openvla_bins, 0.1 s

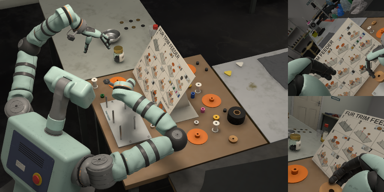R -87 -32 1931, -33 31 89, 66 -60 45, 29, tips 13 18 104, 18 56 105, 3 61 106. L -198 -199 1829, 6 72 69, -97 21 -13, 81, tips 13 10 103, 18 -89 104, 3 -89 105. Base. Camera 1428, 0 -73 -68

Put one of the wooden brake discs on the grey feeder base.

128 129 129 128 128 128 44 128 128 128 128 128 128 128 128 128 128 128 128 128 128 128 255 128 128 128 128 128 128 128 128 128 128 128 128
